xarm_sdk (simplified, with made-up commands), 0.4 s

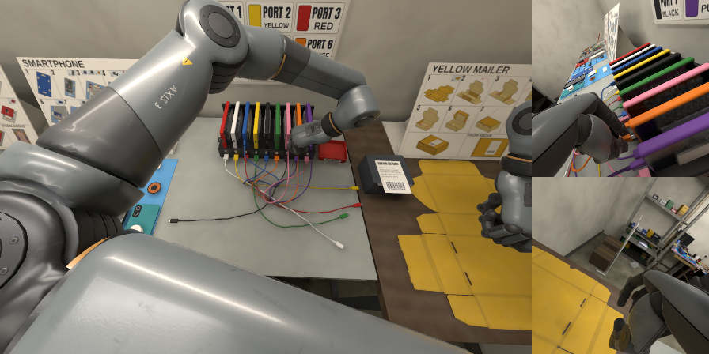R 385 -377 174, 2 -9 -100, -98 -20 -1, 8, tips 18 29 108, 25 64 109, 6 44 75, -13 40 67. L 550 52 90, 17 7 -98, 38 -93 0, 0, tips 14 -38 123, 24 -53 126, 6 -51 124, -14 -43 56. Base. Head 18 58. Camera 117 22 577, 51 17 -85, 31 -95 0
right.set_servo_cartesian([385.0, -376.7, 174.1, -179.7, -5.3, -78.5])
right.set_gripper_position(74)
right.move_thumb(17.5, 28.9, 107.7)
right.move_index(25.5, 63.7, 109.3)
right.move_middle(5.6, 43.9, 74.7)
right.move_ring(-13.1, 40.1, 66.6)
left.set_servo_cartesian([549.9, 52.2, 90.4, -179.8, -10.8, 22.0])
left.set_gripper_position(0)
left.move_thumb(13.7, -37.9, 123.1)
left.move_index(24.0, -52.8, 125.6)
left.move_middle(5.6, -50.8, 124.2)
left.move_ring(-13.6, -42.8, 56.0)
base.move(0.0, 0.0, 0.0)
head.move(18.2, 57.6)

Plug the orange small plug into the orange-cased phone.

right.set_servo_cartesian([383.9, -377.5, 174.3, -179.6, -5.3, -78.5])
right.move_thumb(17.6, 29.0, 107.6)
right.move_index(25.9, 63.7, 109.3)
right.move_middle(5.6, 44.3, 75.1)
right.move_ring(-13.3, 40.2, 65.8)
left.set_servo_cartesian([525.0, 43.5, 90.7, -179.8, -10.8, 22.0])
left.set_gripper_position(3)
left.move_thumb(19.7, -60.9, 114.1)
left.move_index(23.0, -36.8, 119.6)
left.move_middle(5.6, -39.1, 118.6)
left.move_ring(-13.5, -42.8, 56.0)
head.move(18.3, 57.6)
